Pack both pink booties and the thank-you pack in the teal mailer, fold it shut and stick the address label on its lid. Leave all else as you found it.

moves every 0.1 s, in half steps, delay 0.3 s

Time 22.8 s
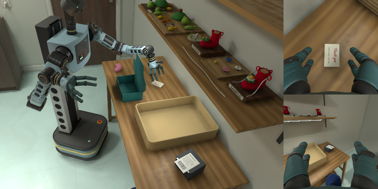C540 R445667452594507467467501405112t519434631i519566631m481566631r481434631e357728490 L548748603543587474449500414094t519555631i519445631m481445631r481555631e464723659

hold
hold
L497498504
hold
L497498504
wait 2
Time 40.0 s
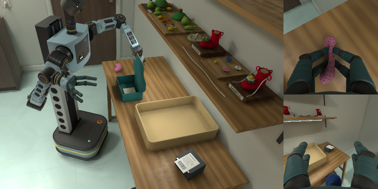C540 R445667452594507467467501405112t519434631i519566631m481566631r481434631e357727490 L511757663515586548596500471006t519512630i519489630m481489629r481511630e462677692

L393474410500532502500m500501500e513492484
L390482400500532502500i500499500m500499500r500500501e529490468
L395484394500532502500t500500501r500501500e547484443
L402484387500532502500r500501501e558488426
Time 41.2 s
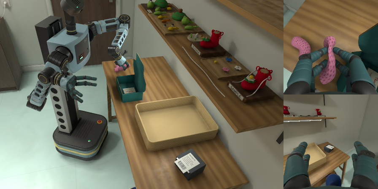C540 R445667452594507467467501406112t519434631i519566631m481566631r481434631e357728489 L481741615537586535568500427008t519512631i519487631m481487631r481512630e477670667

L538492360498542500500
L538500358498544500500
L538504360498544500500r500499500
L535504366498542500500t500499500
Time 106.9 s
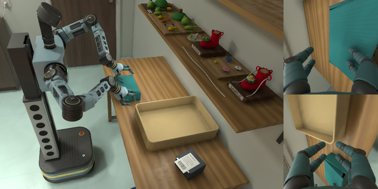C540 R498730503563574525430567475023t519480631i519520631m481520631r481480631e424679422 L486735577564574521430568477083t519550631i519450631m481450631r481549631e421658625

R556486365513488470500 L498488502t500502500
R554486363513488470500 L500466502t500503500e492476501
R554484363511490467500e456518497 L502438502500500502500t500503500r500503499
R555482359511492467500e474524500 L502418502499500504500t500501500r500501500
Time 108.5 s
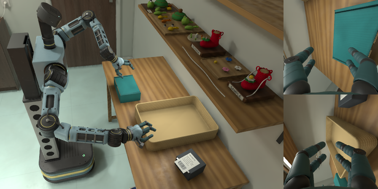C540 R525723440581530550474595484024t519480631i519520631m481520631r481480631e405696418 L486723577561577520427564476084t519551631i519450631m481450631r481550631e417651627

B490479500
B483465500
B479456499
B477453499
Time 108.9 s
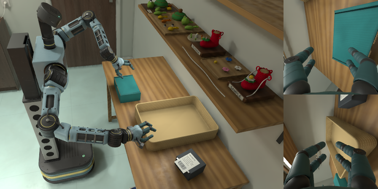C540 R525723438581531550474595484024t519480631i519520631m481520631r481480631e404696414 L486723574561577520427564475084t519551631i519450631m481450631r481550631e416651623

B480458500
L499500506500500500500 B485470500
B493485500
B503493500
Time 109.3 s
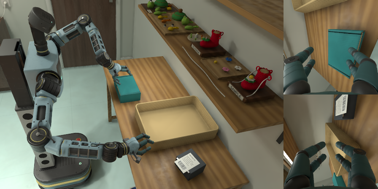C540 R521724415581530550474595485024t519480631i519520631m481520631r481480631e401696394 L482722551561577520427564476084t519551631i519450631m481450631r481550631e413651603

B516489500
L504502503 B528478500
R508508489500500500500 B538468500
B543462500
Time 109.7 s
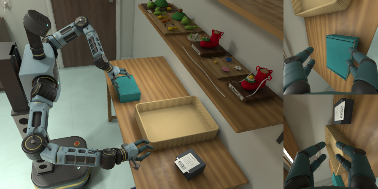C540 R522722412581530550474595484024t519480631i519520631m481520631r481480631e403696389 L483722549561577520427564476084t519551631i519450631m481450631r481550631e415651598

B544462500
B539465500
B532473500
B521482500
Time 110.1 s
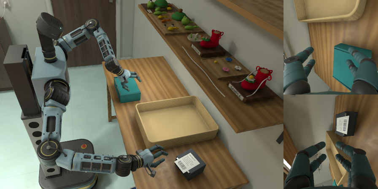C540 R544724401581531550474595484024t519480631i519520631m481520631r481480631e423696380 L505723538561577520427564476084t519551631i519450631m481450631r481550631e435651588

hold
hold
L491496503
hold
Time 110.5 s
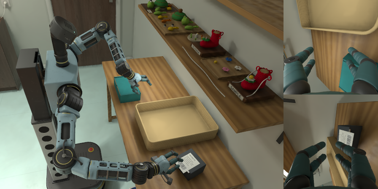C540 R556724396581531550474595484024t519480631i519520631m481520631r481480631e434696375 L517723533561577520427564476084t519551631i519450631m481450631r481550631e446651584

hold
hold
hold
hold
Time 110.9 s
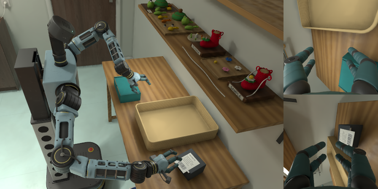C540 R554723397581530550474595484024t519480631i519520631m481520631r481480631e434696375 L515723534561577520427564476084t519551631i519450631m481450631r481550631e446651584

hold
hold
hold
R497526504
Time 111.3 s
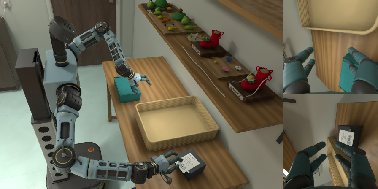C540 R554723397581530550474595484024t519480631i519520631m481520631r481480631e434696375 L515723533561577520427564476084t519551631i519450631m481450631r481550631e446651584

R497552508e514490500
R496576510e531458497
R499588508e555432499
R503596509e578424506
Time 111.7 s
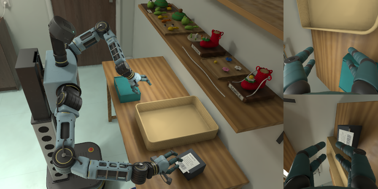C540 R555726397581530550474595484024t519480631i519520631m481520631r481480631e434697375 L515723533561577520427564476084t519551631i519450631m481450631r481550631e446651584

R514600512e602434522
R525594520
R536568526
R540538527e577496536 Le502502498
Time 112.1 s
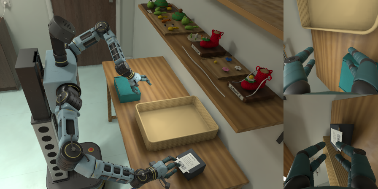C540 R555740399580530551474595484024t519480631i519520631m481520631r481480631e444686375 L515723533561577520427564476084t519551631i519450631m481450631r481550631e446651584

R540514527e552508528
R533502523
R522498518
hold
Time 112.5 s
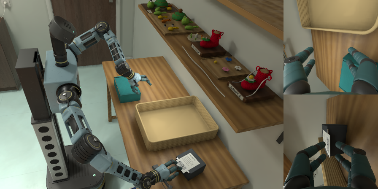C540 R561749402581530551474595484024t519480631i519520631m481520631r481480631e457683381 L516723533561577520427564476084t519551631i519450631m481450631r481550631e446651584

hold
hold
hold
hold
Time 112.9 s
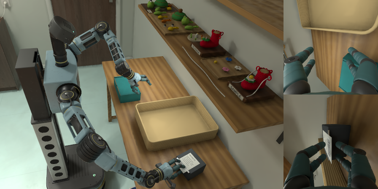C540 R564749404581530550474595484024t519480631i519520631m481520631r481480631e460684382 L515723533561577520427564476084t519551631i519450631m481450631r481550631e446651584

hold
hold
R496496501
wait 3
Rt500505500i500495500m500495500r500505500
hold
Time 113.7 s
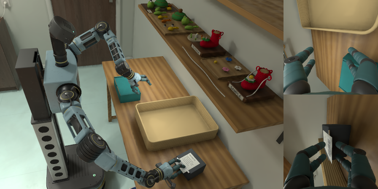C540 R564749404581530550474595484024t519480631i519520631m481520631r481480631e459684382 L515723533561577520427564476084t519551631i519450631m481450631r481550631e446651584

Rt500505500i500495500m500495500r500505500
Rt500505500i500495500m500494500r500505500
Rt500505500i500495500m500495500r500505500
Rt500505500i500495500m500495500r500505500
Rt500505500i500495500m500494500r500505500
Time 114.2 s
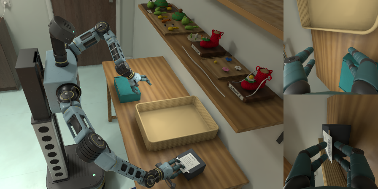C540 R564749404581530550474595484014t519485631i519515631m481515631r481485631e459684382 L515723533561577520427564476084t519551631i519450631m481450631r481550631e446651584

Rt500505500i500495500m500495500r500505500
Rt500505500i500495500m500494500r500505500
Rt500501500i500499500m500498500r500501500
Rt500505497i500492496m500492496r500508496
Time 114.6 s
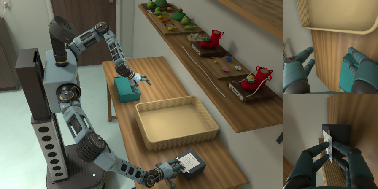C540 R564749404581530550474595484002t519491631i519510631m481509631r481490631e459684382 L515723533561577520427564476084t519551631i519450631m481450631r481550631e446651584

Rt500509495i500485492m500485492r500515492
R498496502t500512493i500481489m500481489r500519489
R498486502t500511494i500483491m500483490r500518490
R500476502r500517491
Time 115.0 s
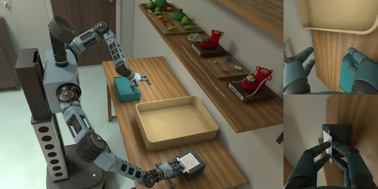C540 R564749404581530550474595484000t519493631i519507631m481506631r481493631e459684382 L515723533561577520427564476084t519551631i519450631m481450631r481550631e446651584

R501466504
R503458505t500510495e483498491
R503454505e481500491
R507452507e481500493
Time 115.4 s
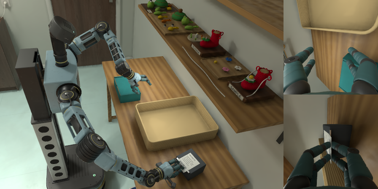C540 R564747405581531550474595484000t519494630i519505630m481505630r481494630e458684382 L516723533561577520427564476084t519551631i519450631m481450631r481550631e446651584

R511444510500498500500e487498494
R513434518500494500500e492496497
R508426540500484500500
R498426564498472500500 L495500505498498500500t500495500i500505500m500506500r500495500
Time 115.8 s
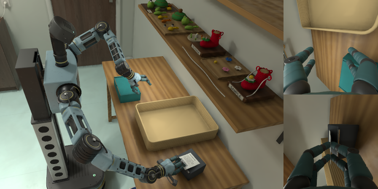C540 R565741405581531550474595484000t519494630i519506630m481505630r481494630e455683380 L515723533561577520427564476084t519551631i519450631m481450631r481550631e446651584

R477438592498464500500 L489500517494490499500
R458454611498462500500 L483500530488482498500i500505500r500495500
R444470625500462500500 L475502545480472497500t500495500i500505500m500506500r500495500
R437480632500464500500 L469504556474464496500t500495500i500505500m500506500r500495500
